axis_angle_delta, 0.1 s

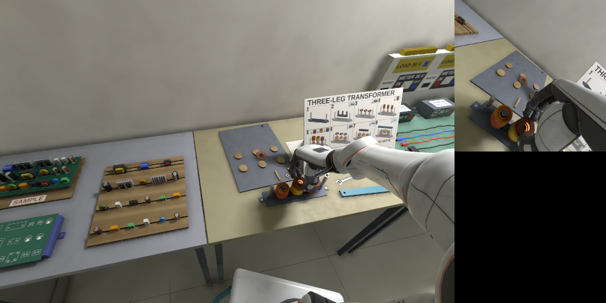R 500 10 101, 1 -3 -100, 89 46 0, 40, tips 21 33 177, 34 93 178, 9 95 178, -15 60 80, -31 59 73. Base. Camera 19 174 711, 67 15 -73, 22 -98 0

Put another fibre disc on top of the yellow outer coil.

position: 0.1 0.1 -1.0; gripper: 2.5; thumb: 0.1 0.7 -0.1; index: -0.1 -0.4 -0.1; middle: 0.0 -0.3 -0.1; ring: 0.0 0.0 0.0; little: 0.1 0.0 0.0
